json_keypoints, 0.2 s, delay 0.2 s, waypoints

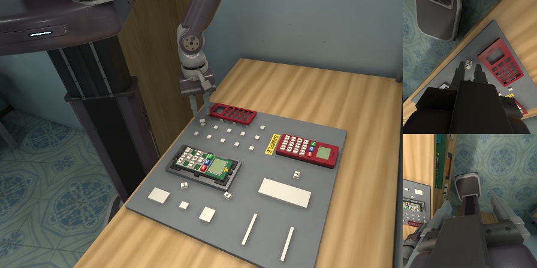R 341 -77 287, 0 0 -100, 0 -100 0, 94. L 42 359 58, 0 -1 -100, -15 99 -1, 25. Base. Camera 716 427 572, -74 -9 -67, -1 99 -12
{"right": {"points": [340.7, -76.4, 407.0, 340.6, -19.6, 287.0, 340.6, -133.6, 287.1]}, "left": {"points": [42.1, 359.6, 178.2, 39.0, 380.9, 58.0, 45.6, 336.2, 58.4]}, "base": [0.0, 0.0, 0.000]}

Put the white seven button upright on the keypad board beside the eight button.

{"right": {"points": [341.2, -76.3, 406.9, 341.1, -19.3, 286.9, 341.1, -133.3, 286.9]}, "left": {"points": [44.1, 359.1, 174.2, 41.4, 381.0, 54.1, 47.2, 336.2, 54.3]}, "base": [0.3, 0.0, -0.001]}
